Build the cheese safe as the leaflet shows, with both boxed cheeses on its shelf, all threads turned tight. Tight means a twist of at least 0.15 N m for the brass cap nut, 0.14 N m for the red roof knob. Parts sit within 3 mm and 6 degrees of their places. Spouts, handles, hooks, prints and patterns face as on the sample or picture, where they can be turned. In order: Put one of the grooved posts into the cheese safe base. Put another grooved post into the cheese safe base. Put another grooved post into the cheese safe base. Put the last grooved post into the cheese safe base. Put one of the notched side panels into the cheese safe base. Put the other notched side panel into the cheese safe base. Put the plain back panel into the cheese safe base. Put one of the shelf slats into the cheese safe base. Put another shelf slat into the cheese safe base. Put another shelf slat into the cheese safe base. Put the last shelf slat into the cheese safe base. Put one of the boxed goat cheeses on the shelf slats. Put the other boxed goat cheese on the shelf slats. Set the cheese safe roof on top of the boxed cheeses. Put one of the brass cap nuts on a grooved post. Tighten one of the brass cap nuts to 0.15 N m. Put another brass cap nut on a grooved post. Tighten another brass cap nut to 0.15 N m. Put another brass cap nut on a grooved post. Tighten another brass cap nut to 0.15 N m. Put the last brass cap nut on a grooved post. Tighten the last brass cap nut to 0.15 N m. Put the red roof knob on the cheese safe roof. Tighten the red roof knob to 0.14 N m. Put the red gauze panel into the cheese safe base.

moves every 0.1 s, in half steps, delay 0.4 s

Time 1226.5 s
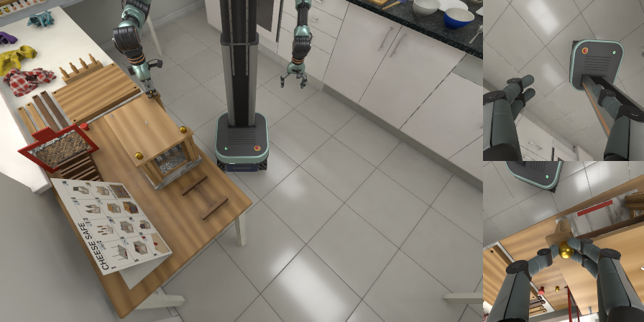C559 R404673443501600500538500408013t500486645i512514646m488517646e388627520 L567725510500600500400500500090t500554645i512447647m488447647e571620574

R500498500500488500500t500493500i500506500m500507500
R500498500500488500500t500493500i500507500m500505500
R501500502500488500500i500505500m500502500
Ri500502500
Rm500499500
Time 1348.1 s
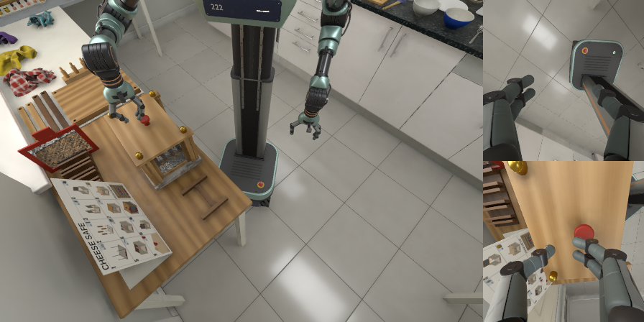C559 R397660395496600492587508548024t500480644i512521646m488521646e384614476 L571725425500600500402500519090t500554645i512447647m488447647e587620488

R457514450481552498500
R463512458483544497500
R473508469486532498500
R483504479488520499500
R494500492496510500500
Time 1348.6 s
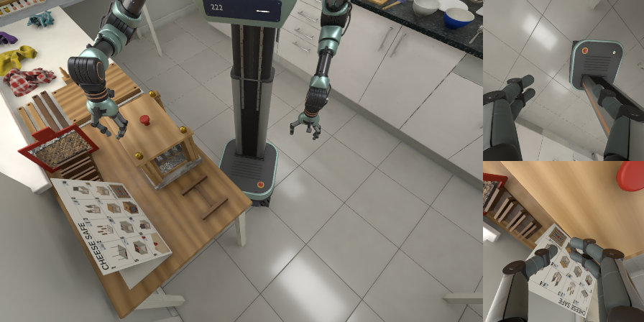C559 R384663379488597480599511495020t500482645i512518646m488518646e389620469 L571725425500600500402500519090t500554645i512447647m488447647e587620488

hold
hold
hold
hold
B501496497
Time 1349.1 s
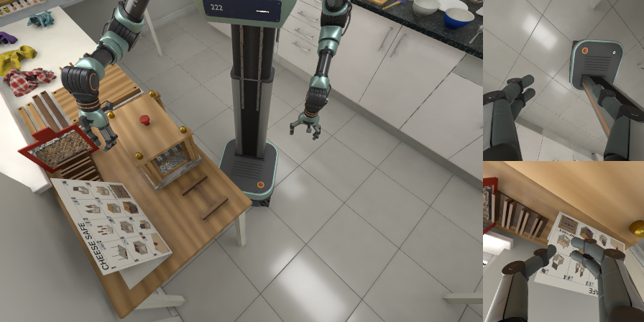C559 R377665372483595474594508468022t500480645i512519646m488519646e391623465 L571725425500600500402500519090t500554645i512447647m488447647e587620488

B504486490
R498500501 B507472481
R491504500499500498500 B510459471
R484508499 B512449464
R483508502 B513445462
